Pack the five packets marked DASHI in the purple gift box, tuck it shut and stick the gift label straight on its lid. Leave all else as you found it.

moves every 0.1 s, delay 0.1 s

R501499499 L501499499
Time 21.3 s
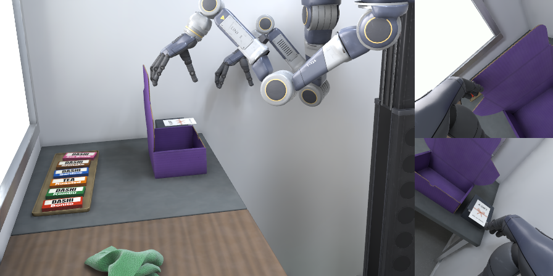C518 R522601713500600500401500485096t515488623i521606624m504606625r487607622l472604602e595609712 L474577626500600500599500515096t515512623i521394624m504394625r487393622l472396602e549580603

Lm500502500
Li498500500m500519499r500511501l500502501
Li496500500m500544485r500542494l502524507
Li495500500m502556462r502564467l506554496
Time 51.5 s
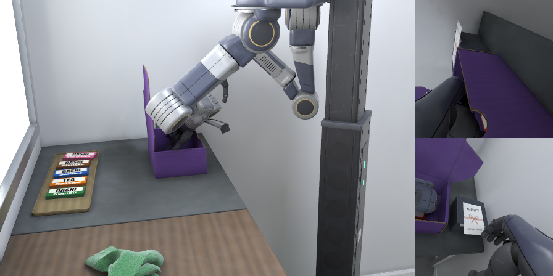C518 R503610699500600501406500535060t515509625i521584626m504585625r488585622l473587609e582614684 L466643661442581489519500402036t515488624i515419625m506455563r490457556l478458551e474585569

L502445489m500500506r500502506l500502505e486478491
L502437484500500499500m500500506r500501504e487474486
L501436481500501498500m500501505r500500503l500500502e489472483
L500436479500500498500m500501504r500500502l501500502e490470483
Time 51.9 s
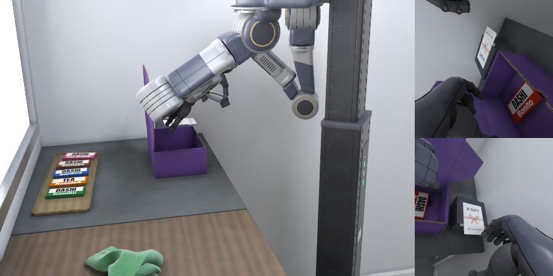C518 R503610699500600501406500535060t515509625i521584626m504585625r488585622l473587609e582614685 L466619656443582489519500402047t515496624i515411625m506456570r490460561l478461556e469576564

Re500500500 L499436479500500497500m500500503r500500502e491468484
L498436479500501497500r500500502e493467483
L496436479500501497500r500500502l500500502e496466482
L492437477500500497500r500500502e500467479
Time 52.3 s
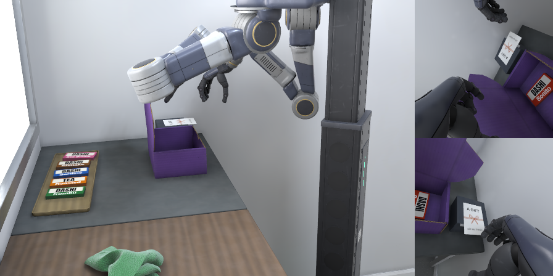C518 R503610699500600501406500535060t515509625i521584626m504585625r488585622l473587609e582614685 L465591646447584491517500401047t515496624i515411625m506456574r490460564l479461557e465563556

L486441474501500496500r500500502l500500502e507472473
Re500500503 L477450469501501495500
L466462464501501494500
L457486462501501494500
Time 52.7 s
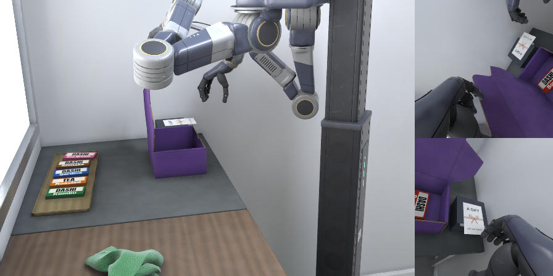C518 R503610699500600501406500535060t515509625i521584626m504585625r488585622l473587609e582614686 L457567634452587492516500401048t515496624i515411625m506456574r490460566l479461559e469551544

L452510462501502494500
L451527465500501495500
L454537469500501496500
L458542472500501497500
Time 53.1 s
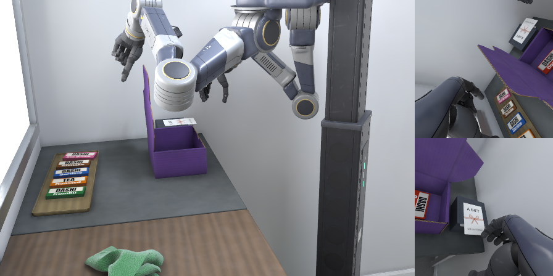C518 R503610698500600501406500535060t515509625i521584626m504585625r488585622l473587609e582614685 L436573618460591494514500401048t515496624i515411625m506456574r490460566l479461559e481561533

L461545474500501497500e515522499
Re500500501 L463547474500501498500e511519502
L465549475500501498500e507518505
L467551476500501498500e504517508
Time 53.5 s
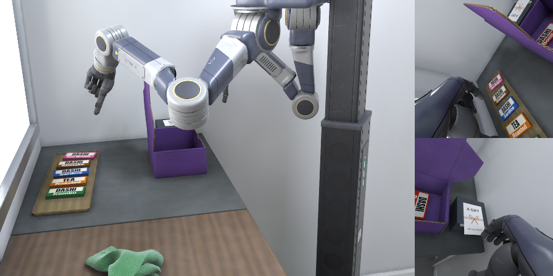C518 R503610698500600501406500535060t515509625i521584626m504585625r488585622l473587609e582614684 L419594606464593496512500401048t515496624i515411625m506456574r490460566l479461559e488572533

L469551478500501498500e500515511
L471553478500501498500e497513513
L473554479500500498500e494511515
Re500500502 L477550482500500499500e493510515
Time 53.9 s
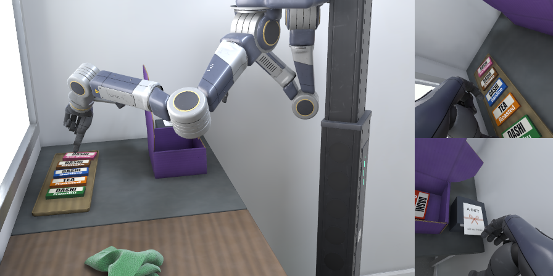C518 R503610698500600501406500535060t515509625i521584626m504585625r488585622l473587609e582614685 L404618596469595497511500401048t515496624i515411625m506456574r490460566l479461559e489578537

L482544486e492508515
L488535490
L493526494
L497521497
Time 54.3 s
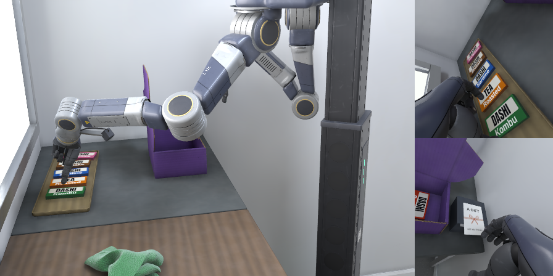C518 R503610698500600501406500535060t515509625i521584626m504585625r488585622l473587609e582614684 L397636590470595497511500401048t515496624i515411625m506456574r490460566l479461559e486582543

L499519498
L500511499
hold
hold
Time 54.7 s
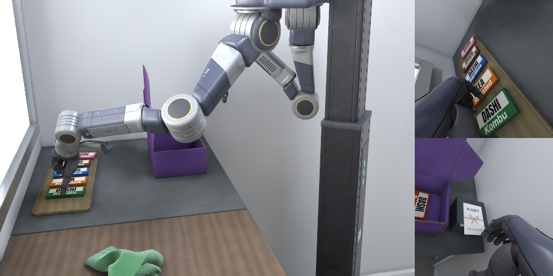C518 R503610698500600501406500535060t515509625i521584626m504585625r488585622l473587609e582614684 L396643589469595497511500401048t515496624i515411625m506456574r490460566l479461559e485584547

hold
hold
hold
L502498501
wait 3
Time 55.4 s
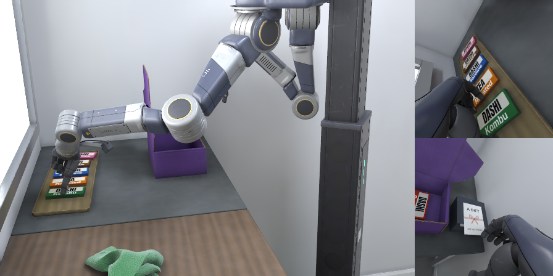C518 R503610698500600501406500535060t515509625i521584626m504585625r488585622l473587609e582614684 L396643589469595497511500401048t515496624i515411625m506456574r490460566l479461559e485584546

L501505501t500492500i500508500
L501510501t500488500i500512500
L501509501t500488500i500512500
L501505500t500501500i500501500
Lt500497500i500504500m500500499r500500499l500500499
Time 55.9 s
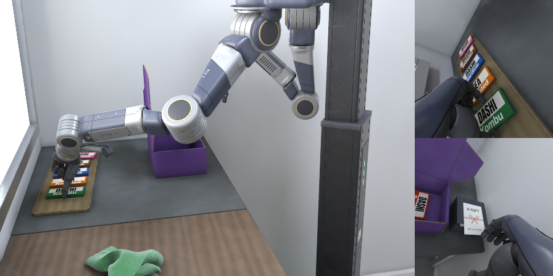C518 R503610698500600501406500535060t515509625i521584626m504585625r488585622l473587609e582614684 L396646590469595497511500401033t515486624i515421626m506456574r490460566l479461559e485585548

L502501500t501492499i501508499m500500497r500500497l500500497
Lt500488499i501512499l501500497
Lm500500497r500500497
L501499500t500488499i501513498m500500497r500500497l501499498
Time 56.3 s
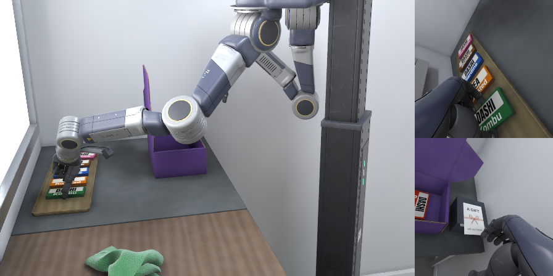C518 R503610698500600501406500535060t515509625i521584626m504585625r488585622l473587609e582614684 L396647590469595497511500401031t515485624i515423625m506456572r490460564l479461557e485586548

Lm500500497l501499498
Lt501488498m500500497r500500497l500500498
Lm500500497r500500497l500500498
L502492501
L504479502m500500497r499499497l500499498
